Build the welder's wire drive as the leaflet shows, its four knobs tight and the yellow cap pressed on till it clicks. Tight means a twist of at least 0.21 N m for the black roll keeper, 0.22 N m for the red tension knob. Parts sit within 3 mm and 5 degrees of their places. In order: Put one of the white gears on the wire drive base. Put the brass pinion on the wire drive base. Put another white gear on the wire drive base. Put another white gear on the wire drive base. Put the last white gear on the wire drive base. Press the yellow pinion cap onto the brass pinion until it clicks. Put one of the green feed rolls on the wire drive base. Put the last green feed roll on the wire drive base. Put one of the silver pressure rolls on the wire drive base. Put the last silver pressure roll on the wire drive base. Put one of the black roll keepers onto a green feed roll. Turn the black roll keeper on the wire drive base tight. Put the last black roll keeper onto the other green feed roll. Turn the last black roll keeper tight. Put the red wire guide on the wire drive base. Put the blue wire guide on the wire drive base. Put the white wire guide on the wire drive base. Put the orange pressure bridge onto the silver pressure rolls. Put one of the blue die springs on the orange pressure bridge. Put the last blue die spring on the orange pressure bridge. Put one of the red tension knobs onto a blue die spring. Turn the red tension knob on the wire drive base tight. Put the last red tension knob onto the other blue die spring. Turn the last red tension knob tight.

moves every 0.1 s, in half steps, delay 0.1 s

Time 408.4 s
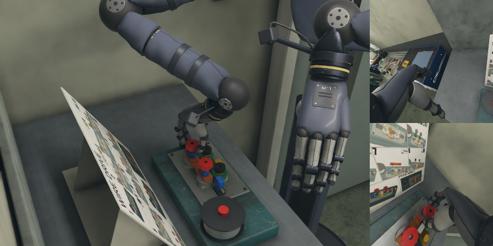C538 R507686461500600500424500565036t515521625i524572626m506572625r490541563l479539557e466608482 L550628385500600500526500597096t515512623i521394624m504394625r487393622l472396602e635574389

R500500500500396500500t500506500i500494500m501496501
R500498500498434501500t500505500i500499500m500495500e495486504
R502498499498484501500t500505499i500496499m500498499
R502500499500544500500t501512497i499492498m500495498r500500498l500500498
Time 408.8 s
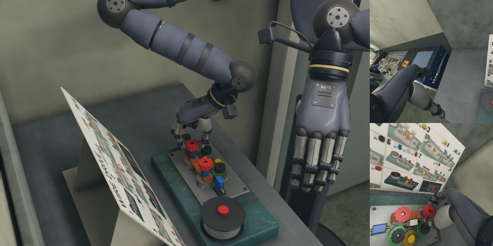C538 R507686461500600500401500511028t515525625i524569626m506568626r490541566l479539560e465606483 L550628385500600500526500597096t515512623i521394624m504394625r487393622l472396602e635574389

R502500499500588500500t501519494i498489497m499492496r500500497
R502500499500608500500t503521493i498489497m499490496l501500497
R500500500500612500500t503521494i498487497m499489496r500500497
R501498502502612499500r500500497l501501497
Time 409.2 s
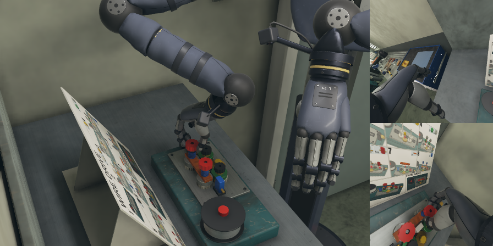C538 R507686461500600500426500567026t514527624i524568626m506568625r490541563l479539557e466608482 L550628385500600500526500597096t515512623i521394624m504394625r487393622l472396602e635574389

R501498502502612499500
R501500502499610498500r500500497l500500498e487476533
R501500502499610498500m500491497l500500498
R503498501500610500500r500501497l500500498
